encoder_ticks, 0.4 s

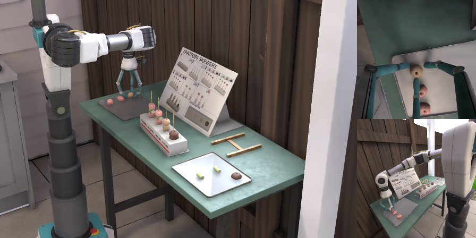R joints 83 -20 -111 56 -85 71 14, 419 294 21, 0 0 -100, -46 -89 0, 40, tips 0 -27 199, 23 13 199, -23 13 199. Torso joints 468. Base. Camera -357 -2137 1156, 35 82 -45, 92 -40 -1
2995,1824,791,2687,1077,2857,2205,40,0,-27,199,23,13,199,-23,13,199,468,0,0,2048

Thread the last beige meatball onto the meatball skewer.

2995,1824,791,2688,1077,2857,2206,27,0,-20,199,16,9,199,-17,10,199,468,0,0,2048
